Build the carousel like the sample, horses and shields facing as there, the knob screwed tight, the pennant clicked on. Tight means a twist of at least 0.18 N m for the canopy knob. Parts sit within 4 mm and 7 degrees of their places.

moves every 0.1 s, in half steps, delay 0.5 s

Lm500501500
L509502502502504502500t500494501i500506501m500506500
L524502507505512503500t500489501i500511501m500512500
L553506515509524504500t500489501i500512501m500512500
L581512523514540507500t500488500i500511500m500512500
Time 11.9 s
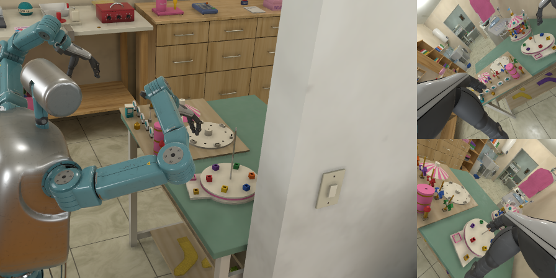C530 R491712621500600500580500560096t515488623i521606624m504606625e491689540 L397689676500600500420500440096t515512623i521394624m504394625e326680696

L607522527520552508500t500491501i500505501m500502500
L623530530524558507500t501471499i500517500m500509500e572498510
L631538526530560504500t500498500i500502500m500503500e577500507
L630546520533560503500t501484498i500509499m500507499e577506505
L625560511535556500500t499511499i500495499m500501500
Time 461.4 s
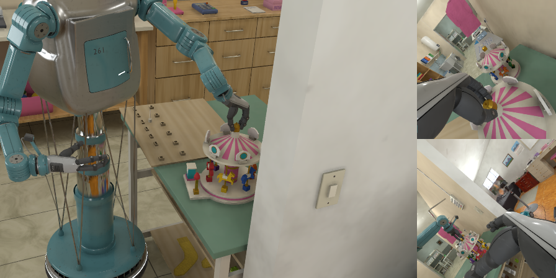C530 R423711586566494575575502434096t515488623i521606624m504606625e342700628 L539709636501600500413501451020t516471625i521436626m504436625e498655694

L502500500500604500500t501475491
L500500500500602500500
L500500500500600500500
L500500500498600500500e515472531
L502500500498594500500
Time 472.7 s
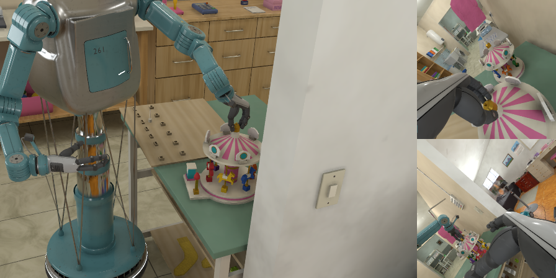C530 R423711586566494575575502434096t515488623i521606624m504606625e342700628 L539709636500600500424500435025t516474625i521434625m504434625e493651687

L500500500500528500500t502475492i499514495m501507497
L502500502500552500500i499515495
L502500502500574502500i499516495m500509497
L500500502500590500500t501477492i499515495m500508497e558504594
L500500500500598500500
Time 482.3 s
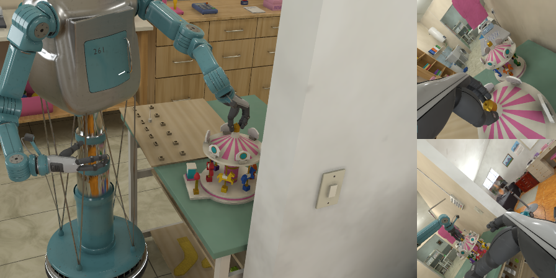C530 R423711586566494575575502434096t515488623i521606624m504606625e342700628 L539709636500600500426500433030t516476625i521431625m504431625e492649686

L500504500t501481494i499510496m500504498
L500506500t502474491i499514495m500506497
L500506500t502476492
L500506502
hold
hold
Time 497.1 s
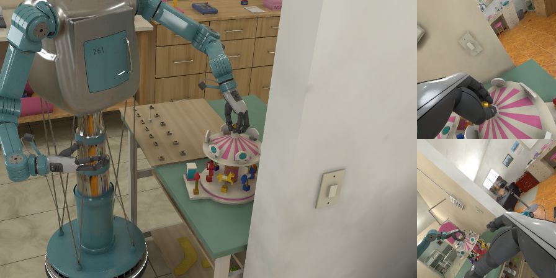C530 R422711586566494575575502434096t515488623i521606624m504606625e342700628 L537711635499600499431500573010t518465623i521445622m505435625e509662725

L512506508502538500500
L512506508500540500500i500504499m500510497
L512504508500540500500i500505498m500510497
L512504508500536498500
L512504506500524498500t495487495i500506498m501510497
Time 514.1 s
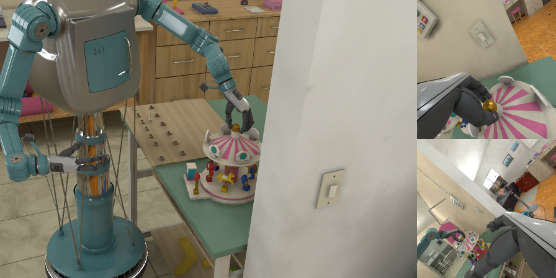C530 R423712586566494575575502434096t515488623i521606624m504606625e342700628 L539710636500600500416500555033t515477624i521429626m504429625e507664722

hold
Lt500496500i500505500m500505500
Li500506500
Lt500496500i500506500m500506500
Lt500496501i500506500m500506500
Lt500497500i500506500m500506500
Lt500499499i500503499m500501499
L500504500t501490497i499507497m500503498
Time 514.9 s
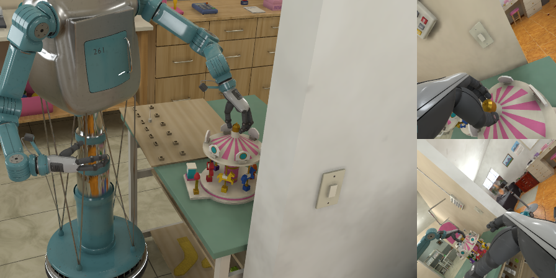C530 R423711586566494575575502434096t515488623i521606624m504606625e342700628 L539710636500600500417500556032t515477624i521430626m504430626e507664723

L498506500t501481494i499512495m500506497
L498506500t502477493i499515495m500507497
L500506500
L500506500m501508497
hold
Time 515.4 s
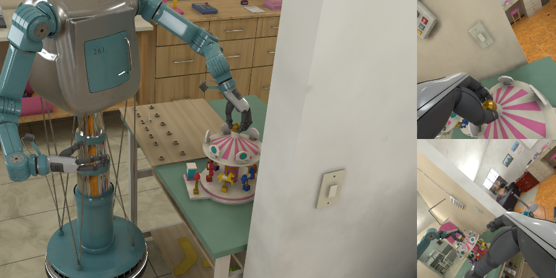C530 R423712586566494575575502434096t515488623i521606624m504606625e342700628 L539709636500600500417500556023t515474625i521437626m504436626e507664723

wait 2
L500506502500504500500
L500506500500514500500
L498506500502524500500
L498506502502528500500
L500506500500528500500
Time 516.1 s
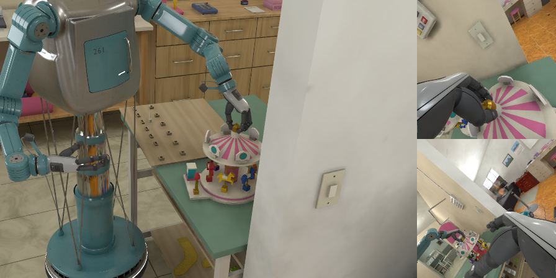C530 R423711586566494575575502434096t515488623i521606624m504606625e342700628 L539710636500600500417500556020t516472624i521438625m504437625e507665723

L500506502500528500500
L500504502500528500500t498479493m500506498
L500504502500530500500
L500504502500526500500
L502506502
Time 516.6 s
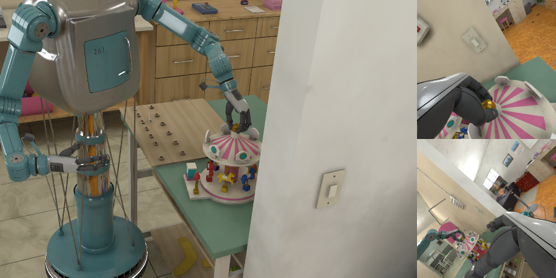C530 R423711586566494575575502434096t515488623i521606624m504606625e342700628 L538710636500600500428500570019t518471624i521438625m504437625e508664725

L500500500500498500500t495480494m501507498
hold
Lt493481493m501507497
hold
hold
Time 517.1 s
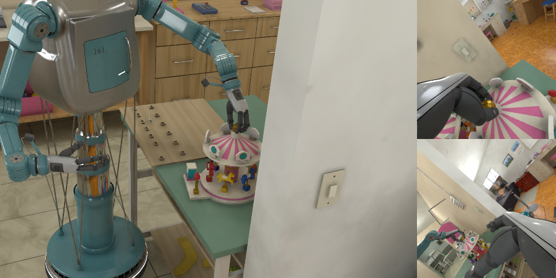C530 R422711586566494575575502434096t515488623i521606624m504606625e342700628 L538710636501600500444501583018t520470624i521438625m504437625e509663728

hold
L502502500500506500500
L502504500500514500500t492481493
L502504502500518500500
L502504502500518500500
L502504502500512500500
L507504505
Li500509497m501509497
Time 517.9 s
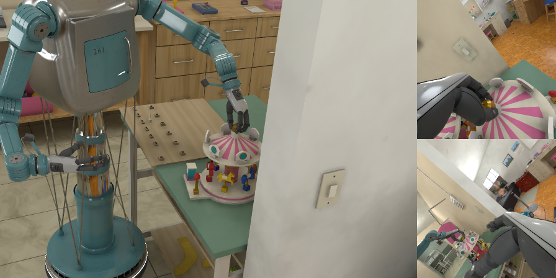C530 R422711586566494575575502434096t515488623i521606624m504606625e342700628 L538710636501600500444500583018t519470624i521439625m504437625e509663728

hold
hold
L509504504500496500500t496489497i499504498m500505498
L512502506502490500500t500499500i499500500m500501500
L513500505502478500500t500501500i499499500m500499500
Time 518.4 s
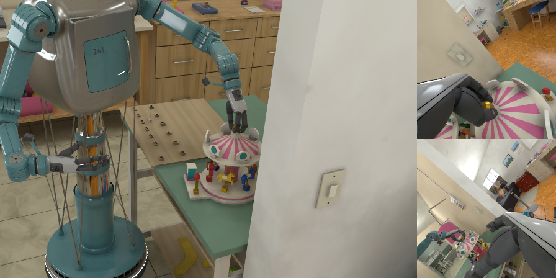C530 R422711586566494575575502434096t515488623i521606624m504606625e342700628 L537710636500600500453501588016t517470623i521442624m504436625e509662728

L514500507502464500500t500501500i500499500m500499500
L514500507500442500500t499501500i500498500m500498500
L510498506500428500500t498501499i500499499m500497499
L507498505500436500500t498502499i500498499m500496500
L505498503500452500500t497502499
L504498501500456500500i499500499
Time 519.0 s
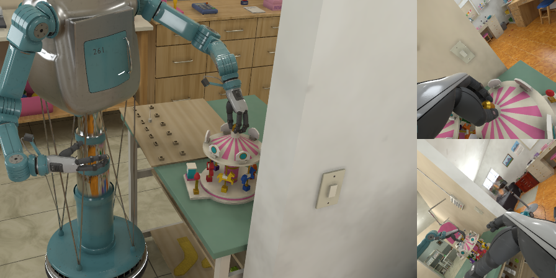C530 R422712586566494575575502434096t515488623i521606624m504606625e342700628 L538710636500600500440500580021t519473624i521439625m504435626e509663727

L502498500500454500500i499500500
L500500500502466500500t499499500
Lt500498500
L500500500t501497500
hold
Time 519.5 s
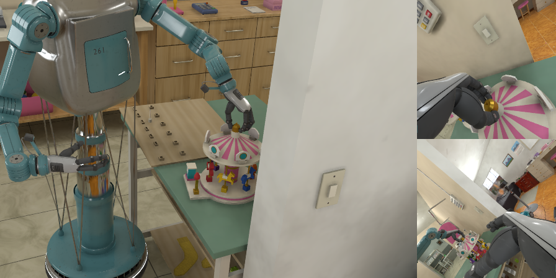C530 R423711586566494575575502434096t515488623i521606624m504606625e342700628 L540710637499600500409499541029t517477623i521436624m504431625e506666720

hold
Lt501497500
hold
Lt501497499
hold
L500500498500500498500t501500500i501494501m500498500
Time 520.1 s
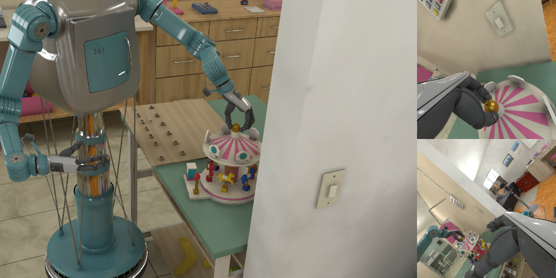C530 R423711586566494575575502434096t515488623i521606624m504606625e342700628 L540709637499600501404499527028t516476624i521436624m504431625e504666716

L497500497498500498500t500501501i500493501
L495500495t500502501m500498500
Li500497500
Lt499501500
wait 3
Lt500495500i500504500m500505500
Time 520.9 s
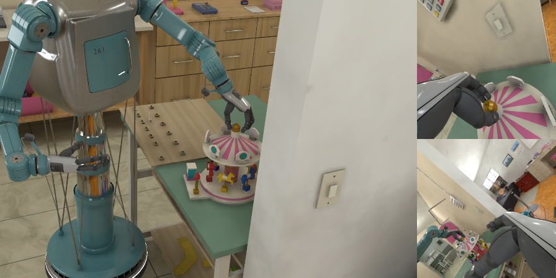C530 R423711586566494575575502434096t515488623i521606624m504606625e342700628 L539709636500600500404500527034t516478624i521429625m504429625e504666716

hold
Li500504500m500505500
Lt500501500i500504500m500506500
Li500504500m500505500
Li500504500m500506500
Li500504500m500503500
L500502500i500504500m500500499
L500506500i500501500m500502499
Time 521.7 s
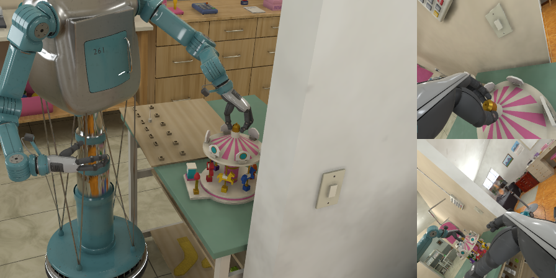C530 R423711586566494575575502434096t515488623i521606624m504606625e342700628 L539709636500600500404500527027t515475624i521433625m504433626e504666716

L498508500t501486497i500507497m500506497
Lt502476493i499514495m500510497
L498506500t502478494i499513495
Lt502476493i499514495m501510497
Lt502473491i499516494m501511495
L500506502t503470489i499518493m501512495
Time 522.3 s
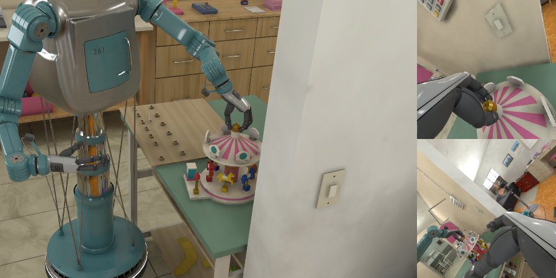C530 R423711586566494575575502434096t515488623i521606624m504606625e342700628 L539710636500600500404500527024t515477624i521438625m504438625e504667716

Lt503467487i499520492m501513494
hold
L500504502
Li496517492m501514494
hold
L500506502
hold
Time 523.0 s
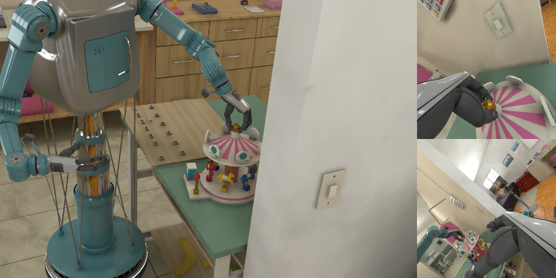C530 R422711586566494575575502434096t515488623i521606624m504606625e342700628 L539710636500600499404501527018t516473624i523441624m504439625e504667716

hold
hold
L500500500500500500500
hold
L500500502
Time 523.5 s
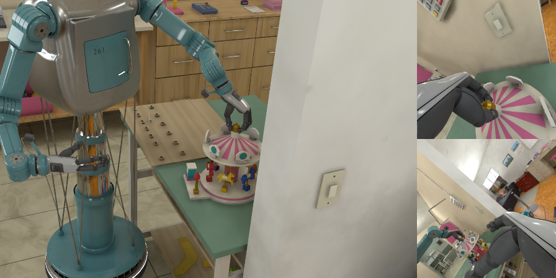C530 R423712586566494575575502434096t515488623i521606624m504606625e342700628 L539710635501600499404501527018t517472624i520441624m504439625e504667716

Lt500468487m501514493
L500500500
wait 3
Lt500477492i500512495m500510495
Lt500493499i500504499m500503499
Lt500501500i500499500m500499500
Lt500501500i500499500m501499500
Lt500501500i499498500m501498500
Lt500502500i499498500m500498500
Lt500505500i500493500m500492500
Lt499505500i501491501
Lt499502500m500495500
Lt499499500i501496501
hold
hold
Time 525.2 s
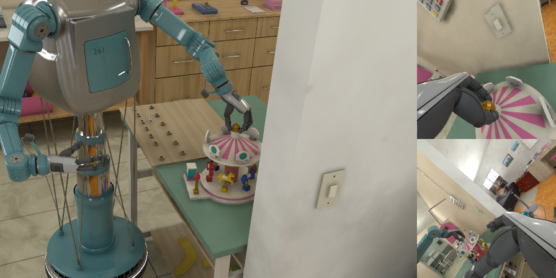C530 R423711586566494575575502434096t515488623i521606624m504606625e342700628 L539710635500600499404501527025t517476624i520438625m504435626e504667715

L501500506
L501498512502500502500
L501500512
Lt500499500
hold
hold
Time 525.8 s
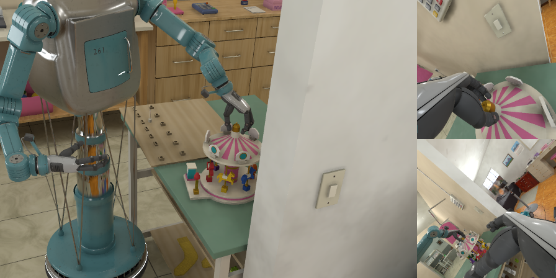C530 R423711586566494575575502434096t515488623i521606624m504606625e342700628 L539710635500600499404501527034t515478624i521429626m504429626e504667716

Lt500496500i500506500m500506500
hold
Lt499496500i500506500m500506500
Lt499496500i500506499m500506499
Lt500501500i500501500m500506500
Lm500505500
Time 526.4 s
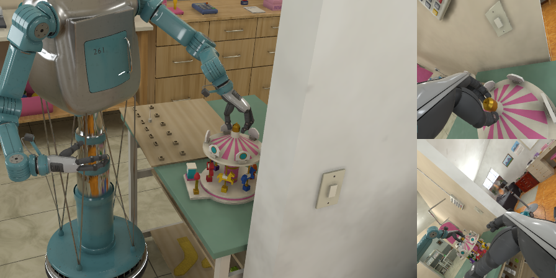C530 R423711586566494575575502434096t515488623i521606624m504606625e342700628 L539710637500600500404500527033t516477624i521429626m504429626e504667717

Lm500505500
Lt501486497i499510497m500503498
Lt502475492i499517494m500506496
Lt502477493
Lt502475492i499517494m501507497
